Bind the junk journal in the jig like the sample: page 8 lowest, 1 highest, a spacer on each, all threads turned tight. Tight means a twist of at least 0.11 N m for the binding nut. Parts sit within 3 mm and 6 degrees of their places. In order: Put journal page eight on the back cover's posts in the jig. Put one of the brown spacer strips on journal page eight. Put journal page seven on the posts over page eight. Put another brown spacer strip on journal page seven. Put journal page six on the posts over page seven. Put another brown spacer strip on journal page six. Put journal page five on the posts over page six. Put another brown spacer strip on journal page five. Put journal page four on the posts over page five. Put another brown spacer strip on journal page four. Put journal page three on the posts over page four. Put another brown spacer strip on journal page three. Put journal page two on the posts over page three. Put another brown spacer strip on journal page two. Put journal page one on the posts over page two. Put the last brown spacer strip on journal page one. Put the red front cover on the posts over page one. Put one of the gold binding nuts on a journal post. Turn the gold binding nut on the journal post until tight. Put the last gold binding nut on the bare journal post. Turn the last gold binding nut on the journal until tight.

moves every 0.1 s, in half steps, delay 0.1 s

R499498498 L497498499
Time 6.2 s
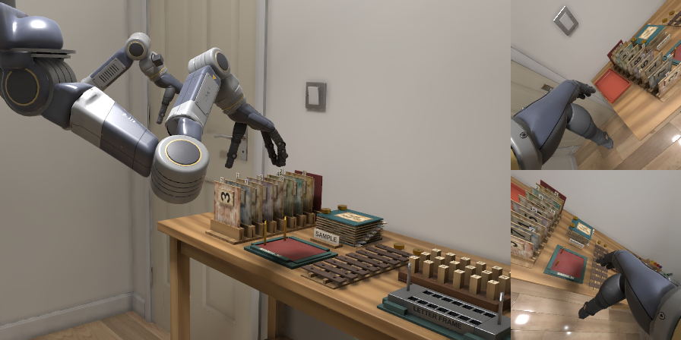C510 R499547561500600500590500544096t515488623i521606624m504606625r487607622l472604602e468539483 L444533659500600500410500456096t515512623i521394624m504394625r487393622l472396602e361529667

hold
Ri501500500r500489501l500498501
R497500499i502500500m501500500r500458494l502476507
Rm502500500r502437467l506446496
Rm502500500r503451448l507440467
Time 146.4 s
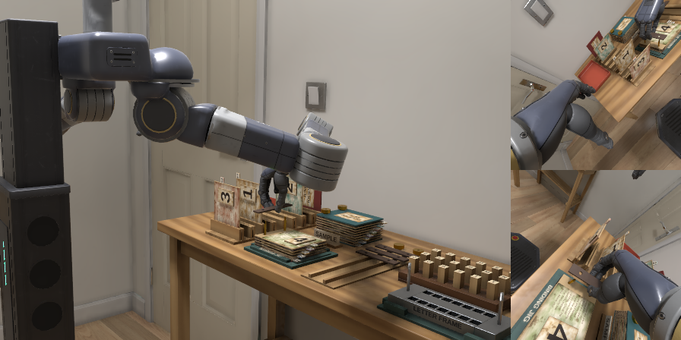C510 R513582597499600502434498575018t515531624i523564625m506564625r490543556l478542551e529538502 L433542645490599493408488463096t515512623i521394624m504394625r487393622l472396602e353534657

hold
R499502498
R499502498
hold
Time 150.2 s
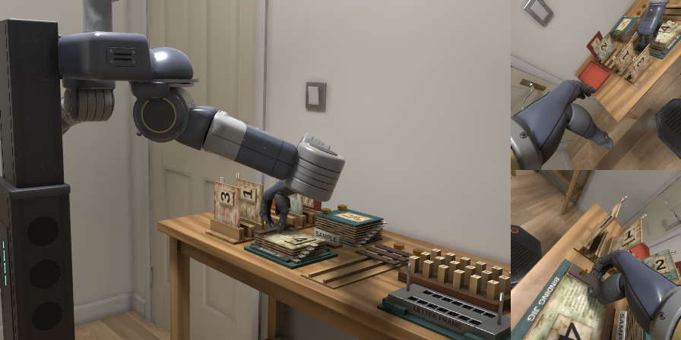C510 R514595596502600499436502577018t515531624i524564625m506564624r490541559l478542551e527542502 L433542645490599493408488463096t515512623i521394624m504394625r487393622l472396602e353534657

hold
hold
Rt501505499i500497499m500497499
R499502498t500501500i500500501m500500501r500501500
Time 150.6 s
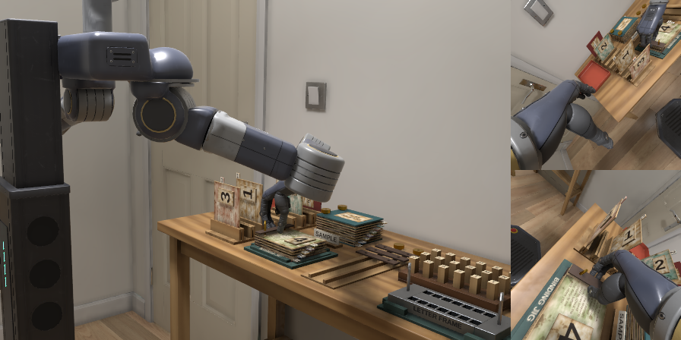C510 R514595596502600499436502577018t515531624i524564625m506564624r490540560l478542551e527542502 L433542645490599493408488463096t515512623i521394624m504394625r487393622l472396602e353534657

Rt500499500i500502500m500502500
Rt500497500i500503500m500503500
Rt500496500i500503499m500503499
Rt500492500i500505500m500505500r500500501l500499501
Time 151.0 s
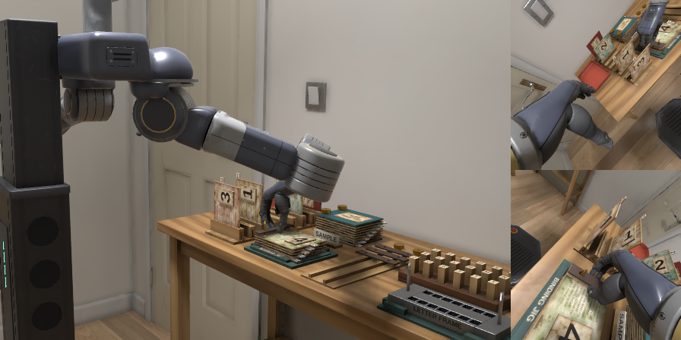C510 R514595596502600499436502577023t515530624i524567625m506567625r490541560l478542551e527542502 L433542645490599493408488463096t515512623i521394624m504394625r487393622l472396602e353534657

Rt500490500r500499503l500500503
Rt500490501r500499505l500499503
Rl501498506
Rt500494501i499501500m500501500
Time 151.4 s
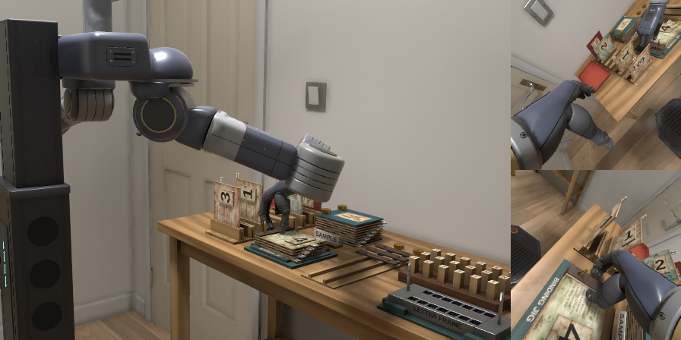C510 R514596596502600499436502577035t515521624i524571625m506571625r490540564l478540555e527542502 L433542645490599493408488463096t515512623i521394624m504394625r487393622l472396602e353534657

Rr500500502
Rl500500502
Rt500498500
hold
R499494498t501500500
R499484498
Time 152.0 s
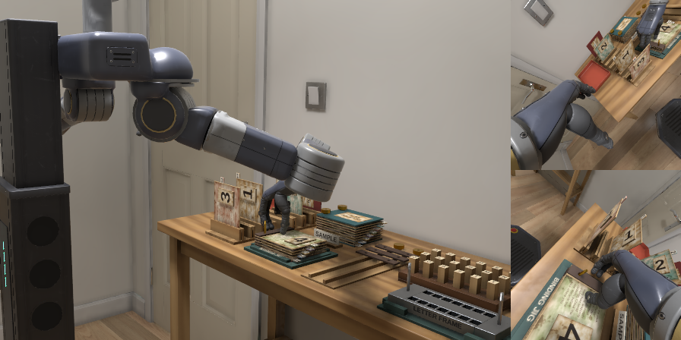C510 R514595596502600498436503577038t515519624i523572625m506572625r490540566l479539559e527542502 L433542645490599493408488463096t515512623i521394624m504394625r487393622l472396602e353534657

R499456498t500502500e509474501
R498420496t500503500e514454503
R496396500500504500500e514446503
R490388502500510500500e513442505
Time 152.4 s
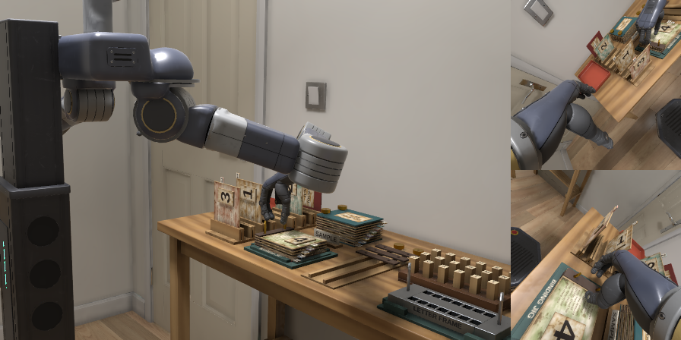C510 R514583596502600498437503577036t515521624i523572625m506572625r490540566l479539559e530533502 L433542645490599493408488463096t515512623i521394624m504394625r487393622l472396602e353534657

R480400509500522500500e511442500
R469428515501538502500e506452500
R465458519501548502500e505454496
R463482520500554500500e503456503
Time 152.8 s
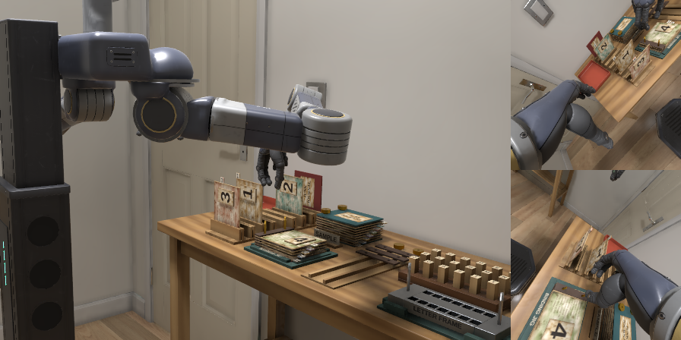C510 R510565598502600498451502587035t515521624i523572625m506572625r490540566l479539559e531524502 L433542645490599493408488463096t515512623i521394624m504394625r487393622l472396602e353534657

R460496519500554500500e504458514
R458500520502554499500
R457500522503554501500
R457498522503554501500
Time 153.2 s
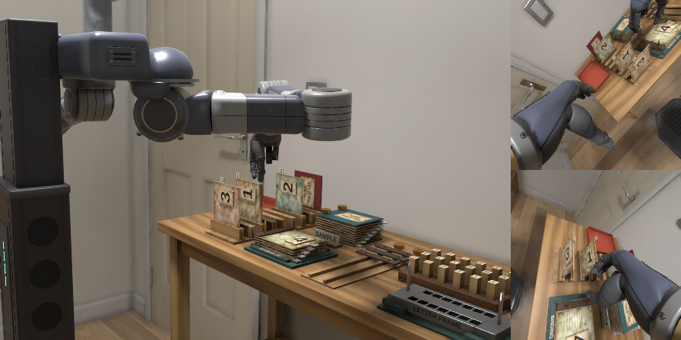C510 R502563603502600498489502599035t515521624i523572625m506572625r490540566l479539559e532514505 L433542645490599493408488463096t515512623i521394624m504394625r487393622l472396602e353534657

R458500520501556502500
R461500521503556501500e491466582
R461498521502556499500
R460498519502554499500
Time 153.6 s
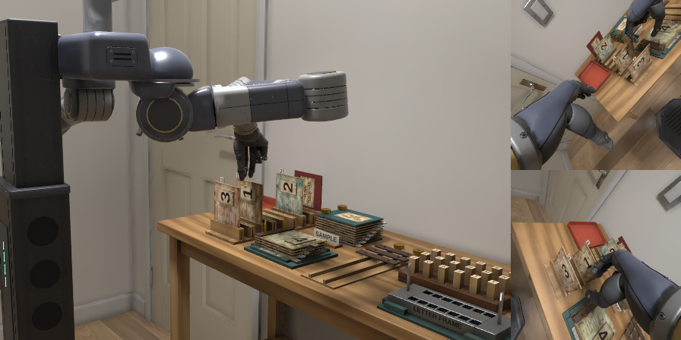C510 R492563609501600499535501594035t515521624i523572625m506572625r490540566l479539559e531505525 L433542645490599493408488463096t515512623i521394624m504394625r487393622l472396602e353534657

R460498519503554501500
R461498521503554501500
R468498516500544500500e462492585
R476498510500530500500e471490556
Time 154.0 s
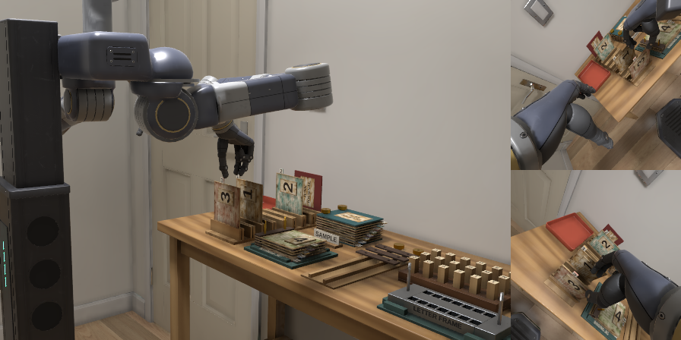C510 R483563614500600500569500572035t516521624i523572625m506572625r490540566l479539559e524503545 L433542645490599493408488463096t515512623i521394624m504394625r487393622l472396602e353534657

R486496504500518500500
hold
hold
hold
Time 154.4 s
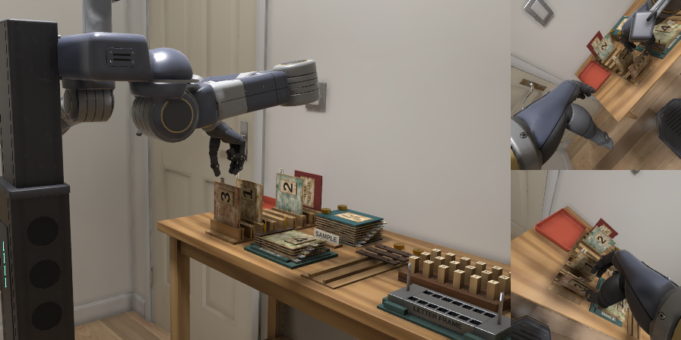C510 R481562615500600500577500564035t515521624i523572625m506572625r490540566l479539559e522503549 L433542645490599493408488463096t515512623i521394624m504394625r487393622l472396602e353534658

hold
hold
R499508498t499508500i500493500m500492500
R501520497t500502500i501500500m500499500
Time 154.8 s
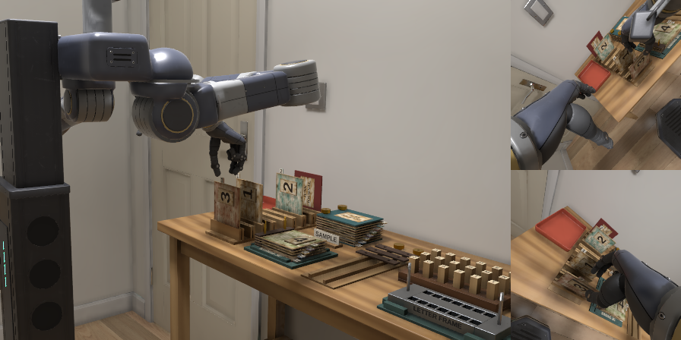C510 R481563615500600500577500564035t515522624i523571625m506571625r490540566l479539559e522503549 L433542645490599493408488463096t515512623i521394624m504394625r487393622l472396602e353534657

R501538497t500506499i500498500m500498500r500501498l500500499
R501548497t500504500i500496500m500496500r500501500l501500500
R499542498t500503500i500496500m500496500e499516507
R499526498t500502500i500495500m500495500l500500501e498508505
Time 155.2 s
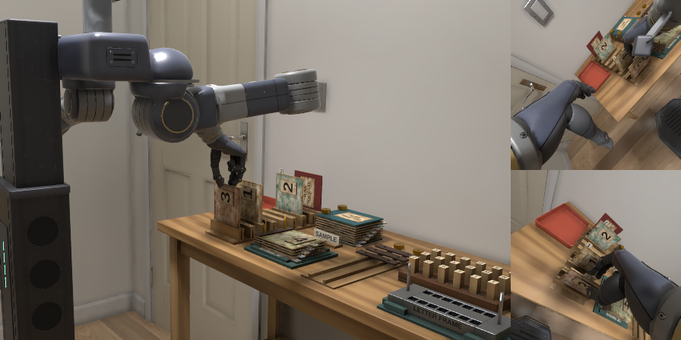C510 R481571615500600499577500564023t515529624i524566625m506566625r490541566l479539559e522507550 L433542645490599493408488463096t515512623i521394624m504394625r487393622l472396602e353534657

R498510496t500499500i499500500m499500500
Rt500504499i500498499m500498499r500500499l500500499
Rt500502500i500497500m500498500r500499500l500499500
Rt500501500i500499500m500499500
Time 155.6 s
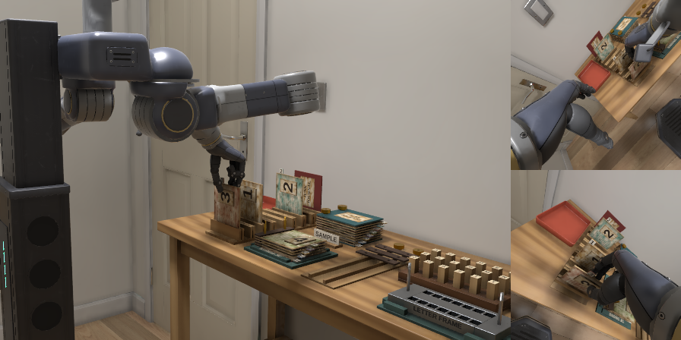C510 R481574615500600500577500564017t515531624i524563625m506563625r490540566l479539559e522508551 L433542645490599493408488463096t515512623i521394624m504394625r487393622l472396602e353534657

Rt500505499i500497500m500497500r500500498l500500499
Rt500499500i500501500m500501500r499500500l500501500
Rt500506498i500497499m500497499r500500499l500501499
Rt500501501i500496500m500496500r500500501l500500501
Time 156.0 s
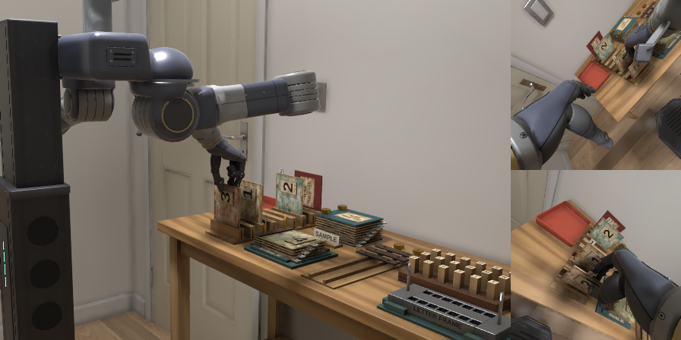C510 R481574615500600500577500564014t515533623i523562625m506562625r490540565l478539559e522508550 L433542645490599493408488463096t515512623i521394624m504394625r487393622l472396602e353534657

Ri500497501m500496501
Rt500500502i500498501m500497501
Rt500503500i500496500m500496500
Rt500505500i500494500m500495500
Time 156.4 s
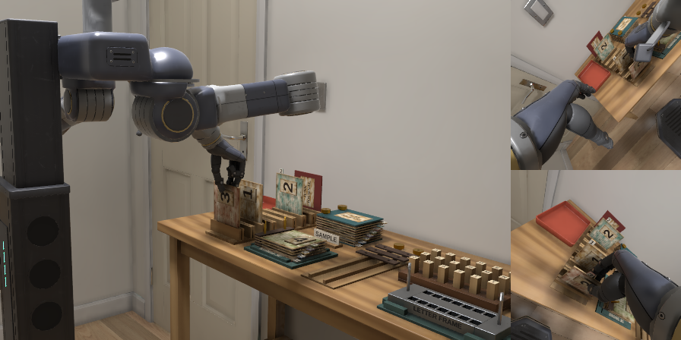C510 R481574615500600500577500564007t515535625i524557626m506556625r490540566l478539560e522508550 L433542645490599493408488463096t515512623i521394624m504394625r487393622l472396602e353534657

Rt500505500i500494500m500497500
Rt500503499i500498499m500498499
Rt501515494i498493496m500493496r500500498l501500498
Rt503525488i497488494m499488493r500500497
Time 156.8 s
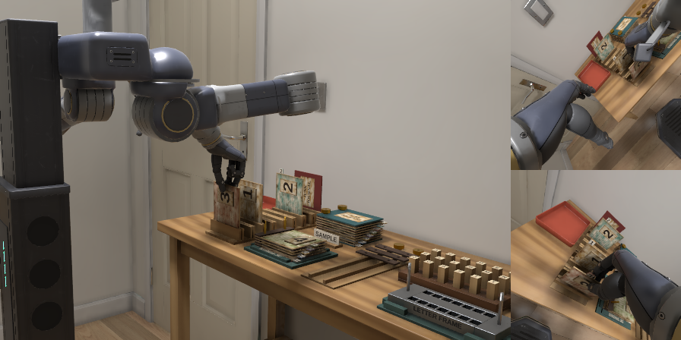C510 R481574615500600500577500564002t515538624i524555625m507555625r490540565l479539559e522508550 L433542645490599493408488463096t515512623i521394624m504394625r487393622l472396602e353534657

Rt503529486i497485494m499486492r500500497l501500497
Ri497485494r500500497
Ri496485493m497485492r500500497l501500497
Rr500500497
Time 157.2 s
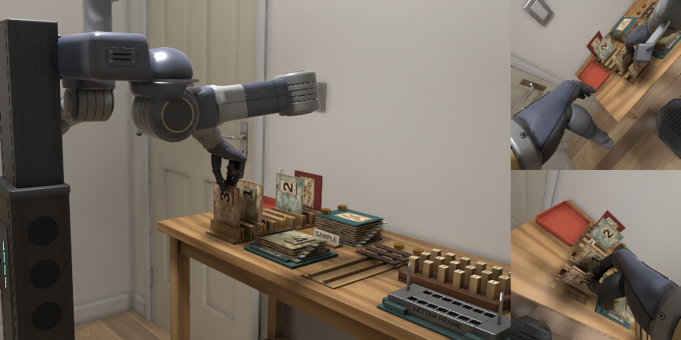C510 R481573615500600500577500564000t516540623i525554625m509554625r490540562l479539556e522508550 L433542645490599493408488463096t515512623i521394624m504394625r487393622l472396602e353534657

Rt503527487r500500497l500500498
R499500498r500501497l500500498
hold
Rr500498503l500500498
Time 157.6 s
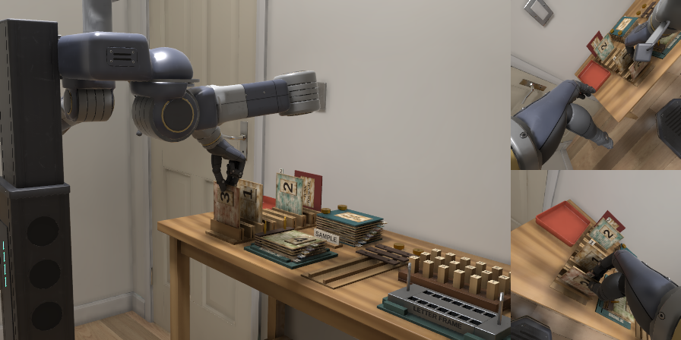C510 R481573615500600500577500564000t516539624i524554625m509554625r491540558l479539553e522508550 L433542645490599493408488463096t515512623i521394624m504394625r487393622l472396602e353534657

hold
hold
Rr500498503
Rr500498503
Rr500498503
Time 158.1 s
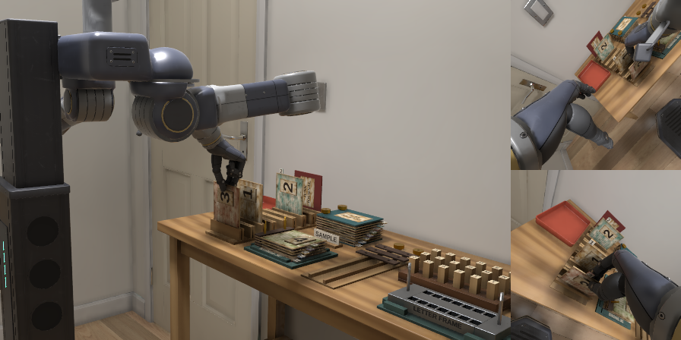C510 R481574615500600500577500564000t516539624i524554625m509554625r491537563l479539552e522508550 L433542645490599493408488463096t515512623i521394624m504394625r487393622l472396602e353534657

hold
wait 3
R499494498
R499486498
R499464498
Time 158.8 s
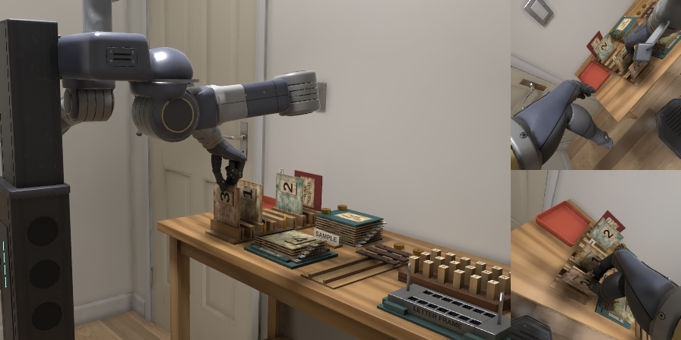C510 R481573615500600499577500564000t516542623i524554625m509554625r491535565l479539552e522508550 L433542645490599493408488463096t515512623i521394624m504394625r487393622l472396602e353534657

R500444496
R503428492e502460484
R509424485e503458477
R528436464e518470449
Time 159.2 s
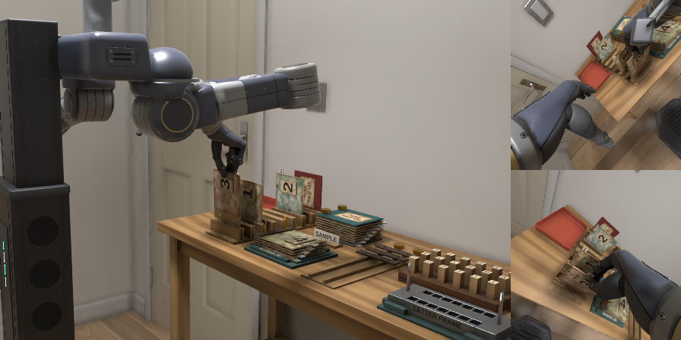C510 R482562615500600500577500564000t516542623i524554625m509554625r491535565l479539552e522503548 L433542645490599493408488463096t515512623i521394624m504394625r487393622l472396602e353534657

R547456441e531484420
R562476422e536492391
R570492409502502504500e532506371
R576498407501510513500e525524355
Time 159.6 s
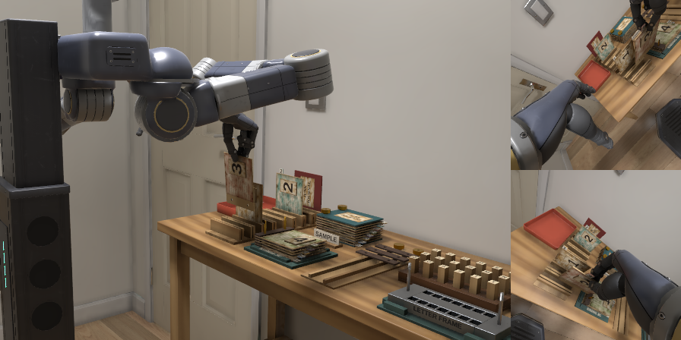C510 R491552603500600500577500564000t516542623i524554625m509554625r491535565l479539552e528498532 L433542645490599492408488463096t515512623i521394624m504394625r487393622l472396602e353534657

R577500409501518523500e510538348
R579500410503528533500e494554346
R584502412505534542500e476560356
R589502417503536544500e466558373
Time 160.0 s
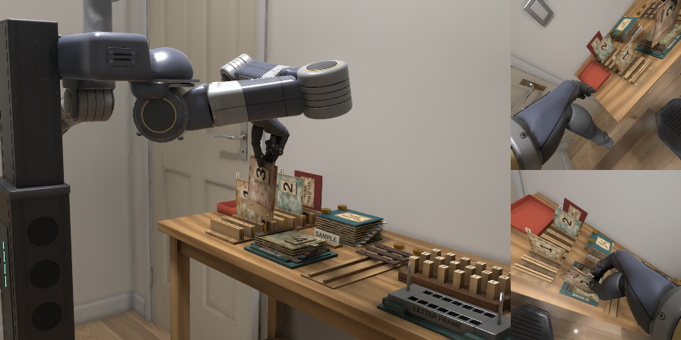C510 R510552581480598504585516551000t516542623i524554625m509554625r491535565l479539552e529510490 L433542645490599493408488463096t515512623i521394624m504394625r487393622l472396602e353534657

R585502425504536546500e466554408
R568502450504536546500e476542447
R548504475502538545500
R532504493502538545500
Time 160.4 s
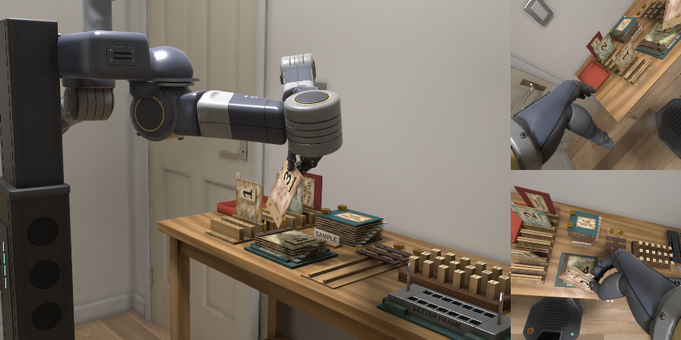C510 R526552568449584517585545528000t516542623i524554625m509554625r491535565l479539552e523519476 L433542644490599493408488463096t515512623i521394624m504394625r487393622l472396602e353534657

R521504504504536546500
R517504508503536544500
R516504506503536544500
R514510507504536546500e500524504
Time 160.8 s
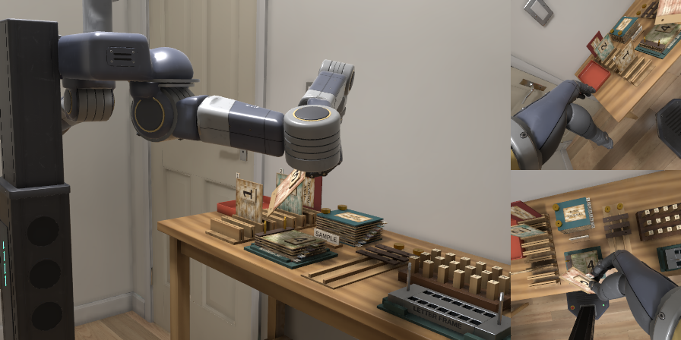C510 R530552570432565534571569510000t516542623i524554625m509554625r491535565l479539552e523524477 L433542645490599493408488463096t515512623i521394624m504394625r487393622l472396602e353534657

R513518505504536546500
R510532504503538544500
R507544501503536544500
R501550497504536546500
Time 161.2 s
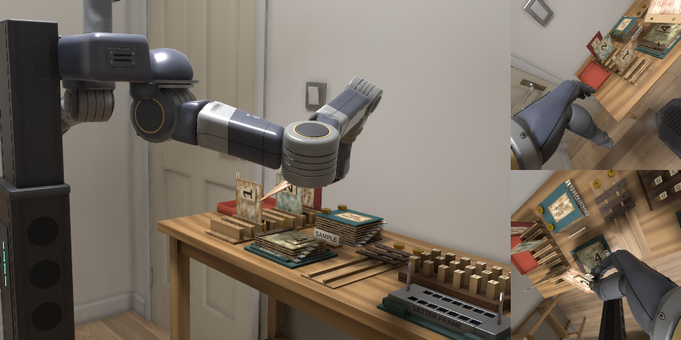C510 R533556572427538556543590495000t516542623i524554625m509554625r491535565l479539552e522532477 L433542645490599493408488463096t515512623i521394624m504394625r487393622l472396602e353534657

R498554494505534542500
R496552495502526532500
R497550497502516521500e478536494
R497548499502508510500e486524497
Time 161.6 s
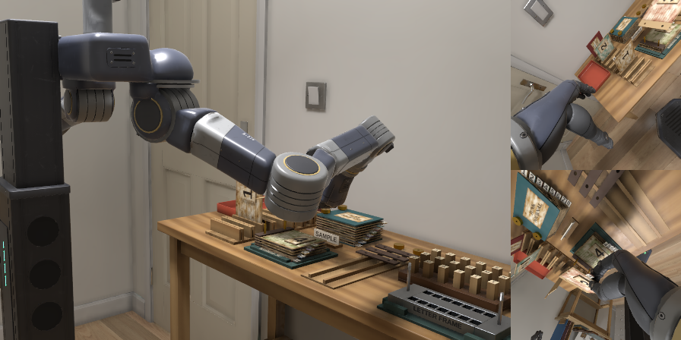C510 R533566572434515574512599491000t516542623i524554625m509554625r491535565l479539552e516545475 L433542644490599493408488463096t515512623i521394624m504394625r487393622l472396602e353534657

R497544499
R497528499
R499514498
hold
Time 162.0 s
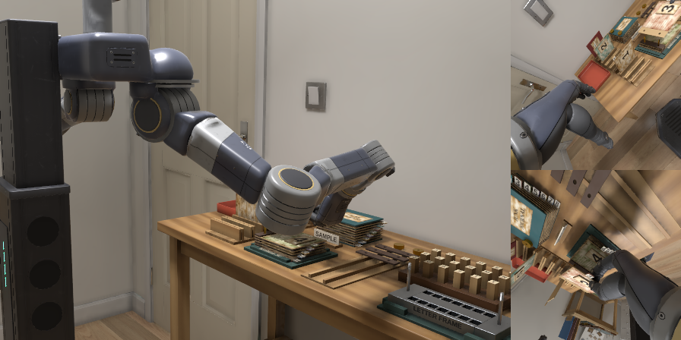C510 R533575573436511576507599492000t516542623i524554625m509554625r491535565l479539552e514549475 L433542645490599493408488463096t515512623i521394624m504394625r487393622l472396602e353534657

hold
hold
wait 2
R499502498
R499506498501500502500
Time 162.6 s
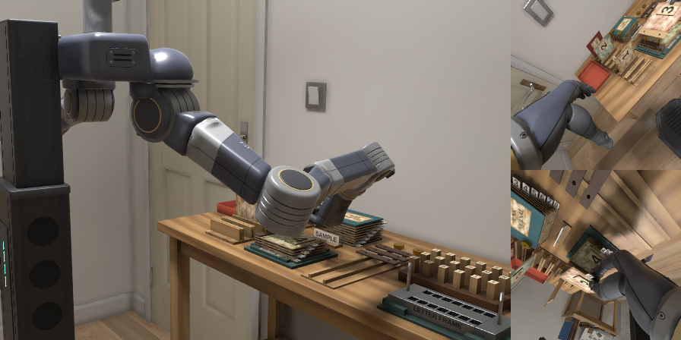C510 R533576572436511576507599492000t516542623i524554625m509554625r491535565l479539552e514549475 L433542645490599493408488463096t515512623i521394624m504394625r487393622l472396602e353534657

R497512499
R497514499501498502500
R497514499503498501500
R498516501
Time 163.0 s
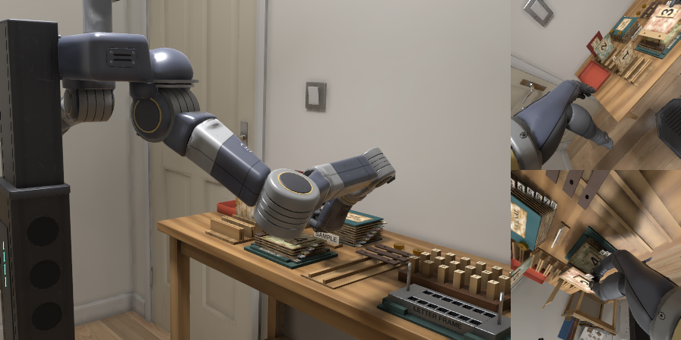C510 R533579572435510576506600492000t516542623i524554625m509554625r491535565l479539552e513551475 L433542645490599493408488463096t515512623i521394624m504394625r487393622l472396602e353534657

R500516500
R497514499
R497512499
R499508498
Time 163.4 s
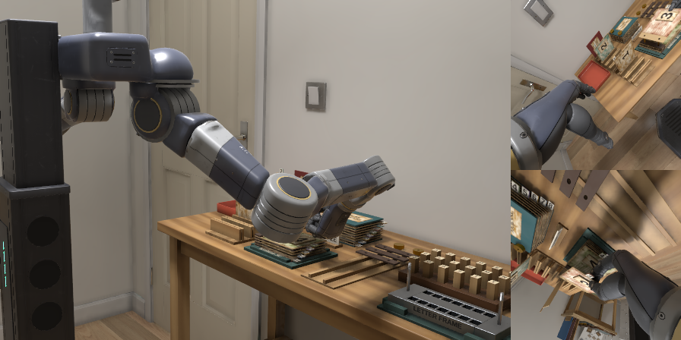C510 R533583573435509576506600493000t516542623i524554625m509554625r491535565l479539552e512553476 L433542645490599493408488463096t515512623i521394624m504394625r487393622l472396602e353534657

R499508498
R499508498
R497508499
R497508499
